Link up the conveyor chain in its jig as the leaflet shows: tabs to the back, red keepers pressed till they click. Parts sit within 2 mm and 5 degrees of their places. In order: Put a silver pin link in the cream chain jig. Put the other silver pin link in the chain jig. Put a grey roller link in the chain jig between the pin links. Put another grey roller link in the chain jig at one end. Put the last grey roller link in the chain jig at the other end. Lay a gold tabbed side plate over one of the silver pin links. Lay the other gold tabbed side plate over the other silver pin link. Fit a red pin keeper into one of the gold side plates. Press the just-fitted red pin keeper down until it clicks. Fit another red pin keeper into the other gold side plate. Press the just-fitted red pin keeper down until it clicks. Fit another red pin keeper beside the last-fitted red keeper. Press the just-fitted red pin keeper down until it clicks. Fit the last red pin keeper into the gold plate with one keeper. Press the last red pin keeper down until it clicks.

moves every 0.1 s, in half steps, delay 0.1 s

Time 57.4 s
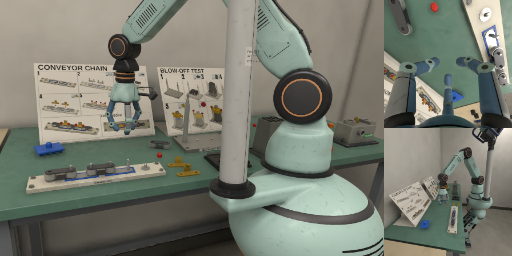C518 R454573464501600500438500422038t500473646i524513646m477514646e513454435

R564536591500516500500
R558536579503512500500
R547532563503510500500
R532522544
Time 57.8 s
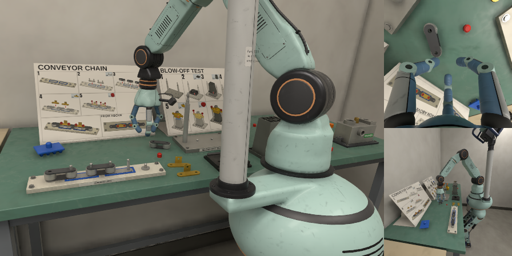C518 R468582484500600500429500430038t500473646i524513646m477514646e518457447

R518514529500504500500
R509508514
hold
hold
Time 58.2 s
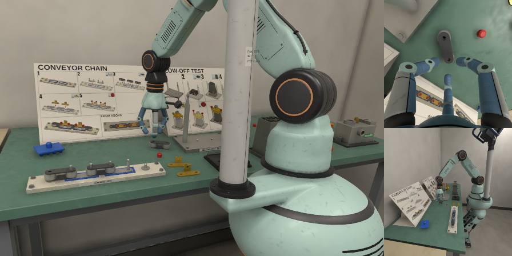C518 R471584488500600499427499431038t500473646i524513646m477514646e518459450

hold
hold
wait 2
R500512500
R500526500
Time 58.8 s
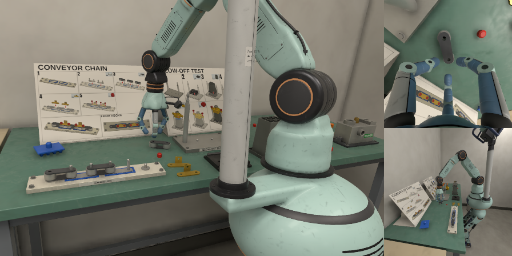C518 R471585488500600500427500431038t500473646i524513646m477514646e518459450

R501536498
R501538498
R500534497502502501500
R500528497
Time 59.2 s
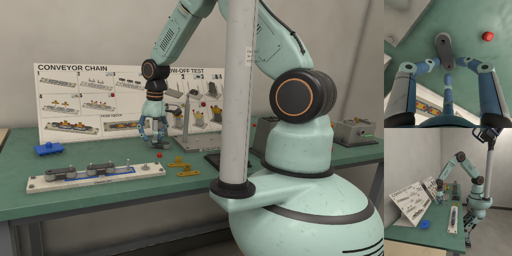C518 R471592487500600500427500432038t500473646i524513646m477514646e515463452

R501516498
R500506500
hold
hold
hold
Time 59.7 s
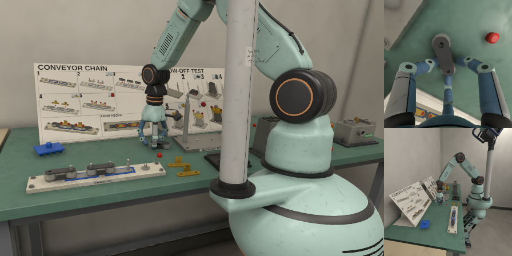C518 R471595487500600500427500432038t500473646i524513646m477514646e514464453

Rt500504500i496498500m504497500
hold
Rt500504500i496498500
Rt500504500i496498500m504498500
Rt500504500i496498500m504498500
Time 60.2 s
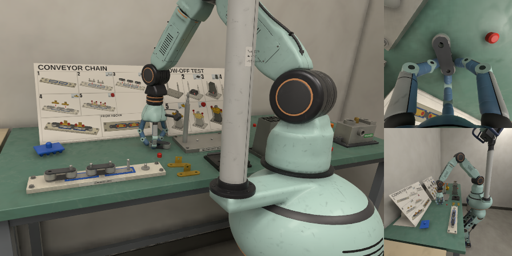C518 R471595487500600500427500432028t500478646i519511646m481511646e514464453

Rt500504500i496498500m504498500
Rt500499500i501500500m504498500
Rt500504498i494496497m506497497
Rt500513494i482490490m516491490
Rt500517492i478487487m520489487
Ri479488488m519489489
Rt500515493m518490489
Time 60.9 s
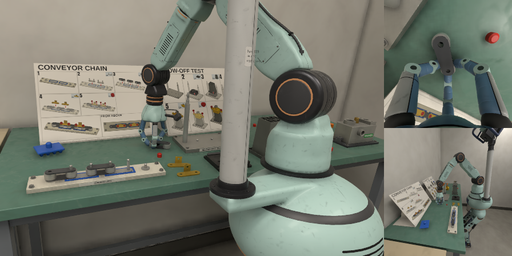C518 R471595487500600500427500432022t500481646i517510646m485508645e514464453

hold
hold
R500482500
R500462500500504500500
R500446490500526500500
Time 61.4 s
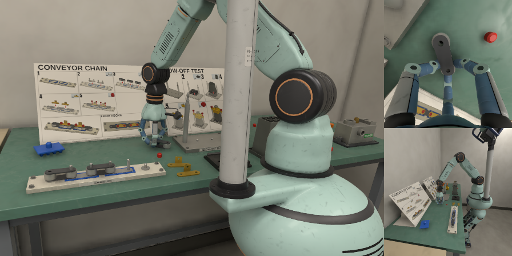C518 R471591487499600500426500433022t500480646i517510646m485508645e516462452

R500440477498550499500
R497450470498566499500t500517491i477486486m520489488
R497468465497574500500t500520490i475484484m522487486
R497478460499574502500t500522488i473483481m525486483
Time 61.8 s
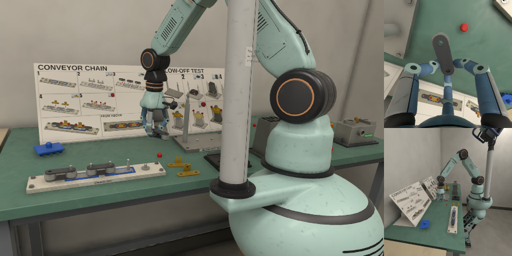C518 R471581481499600500404499472021t500480646i517510646m486508645e520455446

R498476456497578500500
R497474450497578500500m524486484
R497474448497576500500
R497478445497576500500
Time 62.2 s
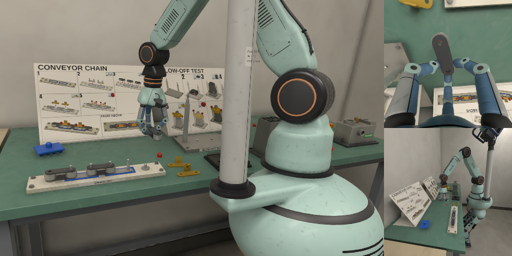C518 R470576472499600500403499523021t500481646i517509646m486508645e522451441

R498482446497576500500
R499488449496576499500
R499494452494580501500
R499502454494580501500
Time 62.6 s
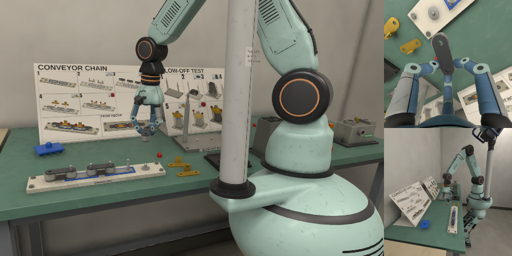C518 R469573459498600499437499578021t500481646i517509646m486508645e524447434

R500508457496576502500
R501514456496576499500
R501514458496576499500
R500514460496574499500
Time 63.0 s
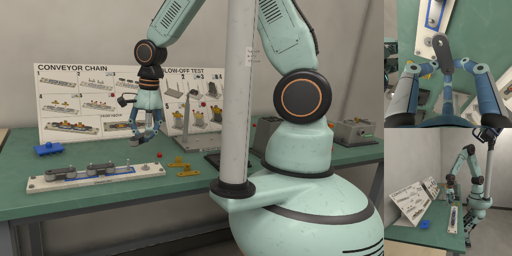C518 R469576450497600499490501599021t500481646i517509646m486508645e523446431

R501514463496568502500
R502512471497550500500
R502506481497532500500
R502502491497518500500
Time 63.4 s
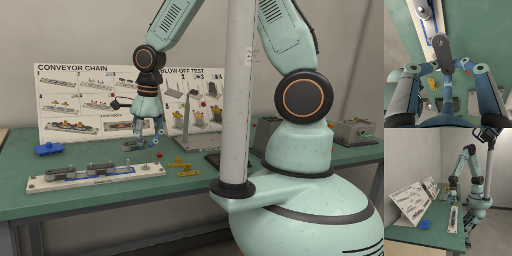C518 R469578443496600498529503596021t500481646i517509646m486508645e522446429

hold
hold
Rt501522488i472483481m523486485
hold
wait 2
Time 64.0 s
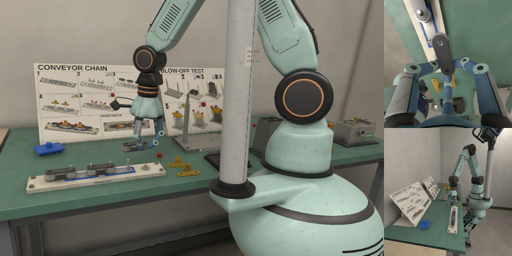C518 R470579443496600498531503595021t500481646i517509646m486508645e522446429

R505500486500502503500
R512500474502504504500
R516500469
R513504472500504503500
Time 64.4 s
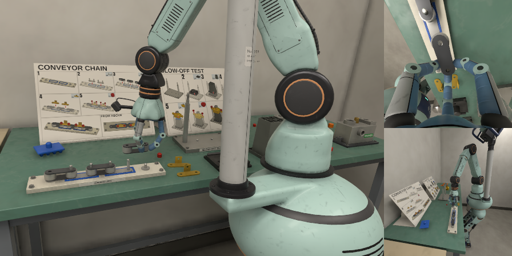C518 R472579439495600499533503594021t500480646i517509646m486508645e524445427

R508508483
R503512492
R501514498
R500512500
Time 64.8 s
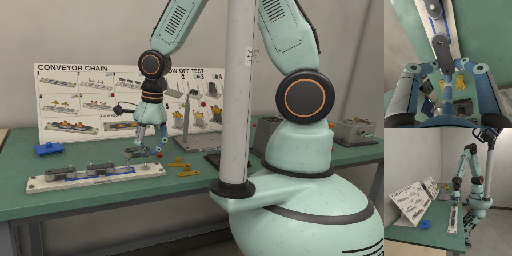C518 R473581436494600499534503594021t500480646i517509646m486508645e523445427

R500512500
R500512500
R500508500
hold
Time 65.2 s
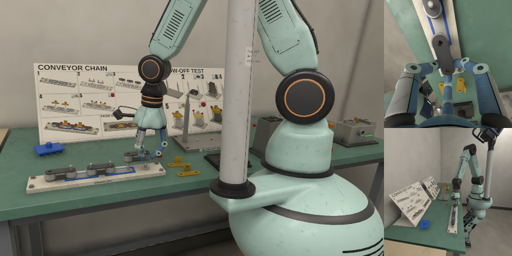C518 R473584436494600499534503594021t500480646i517509646m486508645e520447427

Rt501522488i473482481m522486486
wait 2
R500504500
R500512500501500498500
R500516500
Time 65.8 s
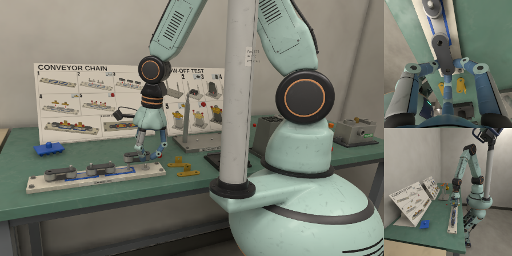C518 R473584436494600499534503594021t500480646i517509646m486508645e520447428

R500516500
R502516501t501523488i472482480
R502516501500502500500
R501514498
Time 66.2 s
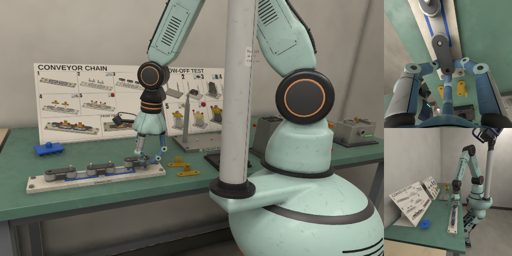C518 R473589437495600499535502594021t500480646i517509646m486508645e516450429

R501514498500500500500t501523487m521487486
R500508500
hold
R500502500t501522488
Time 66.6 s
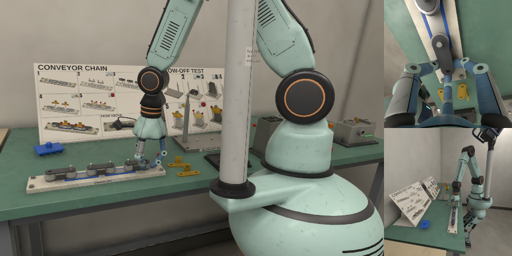C518 R473591436495600499535502594022t500480646i518509646m486508645e515451429

hold
hold
Rt501512495i485490492m511493495
Rt500501500i499500500m501500500
Rt500498500i502501500m498501500
R500504500t500497500i502501500m498501500
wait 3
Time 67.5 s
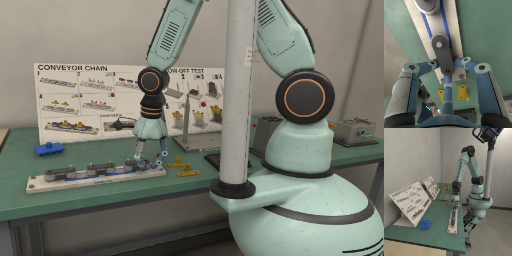C518 R473591436495600499535502594027t500477646i520511646m483509646e515451429

hold
R500486500t500502499i495498498m503498499
R499470502t500504499i493496497m506497498
R497446508500492500500t500505498i492496497m506497497
R492428517501484498500t500506498i492495497m506497498
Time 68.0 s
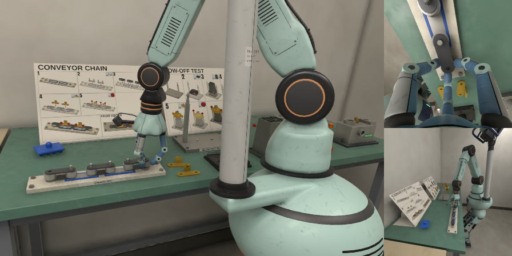C518 R472585437495600499533502595024t500477646i518511646m486508645e519448428

R485434534502472497500t500508497i491494496m505497498
R479454544502462497500t500507498i491495496m506497497
R480474540500468497500t500505498i494497497m506497497
R487486528500482497500t500497503i506504504m493504504
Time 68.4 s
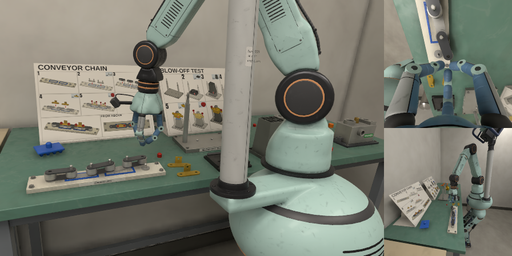C518 R469575444497600500512501599007t500485643i509505642m492505642e524445428

R495494514501492498500t500500501i500500501m500500501
R499498504t500496502i505503503m494503503
Rt500498501i504502502m495503502
Rt500498502
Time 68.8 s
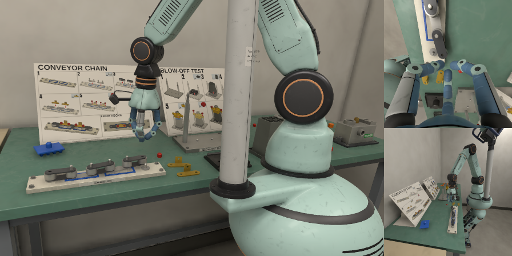C518 R468573447498600500507501600015t500482645i513508645m488507645e524445429

Rt500490501i510506501m489506501
Ri509505501m491505501
Rt500493500
hold
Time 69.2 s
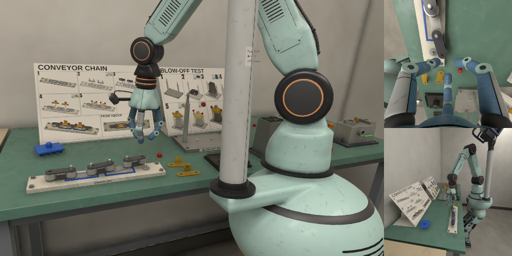C518 R468573447498600500507500600036t500473647i522513647m478513647e524445429

R501504498
R502514494
R501524488500498497500
R501534486
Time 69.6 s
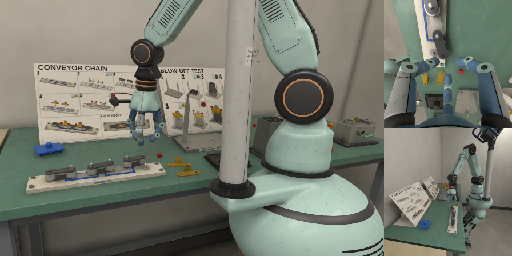C518 R468576446498600500506501600038t500473647i523513647m477513647e522446429

R501538486500498497500
R502536491501498498500
R501532496
R500528497
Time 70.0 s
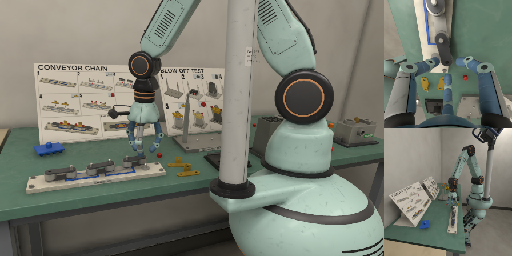C518 R469584443500600500505500600038t500473647i523513647m477513647e517450430

R500528500
R500526500
R500520500
R500510500
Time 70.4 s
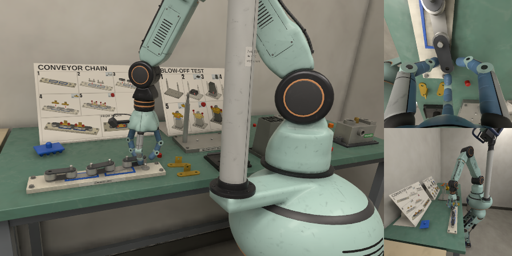C518 R469589443500600500505500600038t500473647i523513647m477513647e513453431

hold
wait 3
Rt500505500i496497500m505497500
R500502497
Rt500505500i495497500m505497500
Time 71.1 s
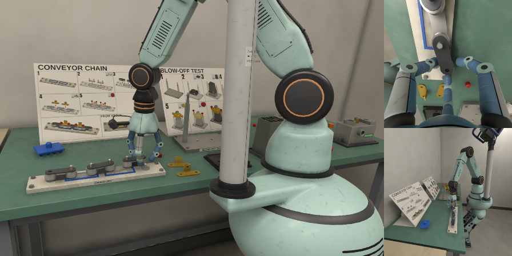C518 R469590443500600500505500600033t500475647i522512647m479512647e513453432

Rt500505500i495498500m505497500
Rt500505500i495498500m505497500
Rt500500499i499500500m503499500
Rt500509496i488493494m511494494
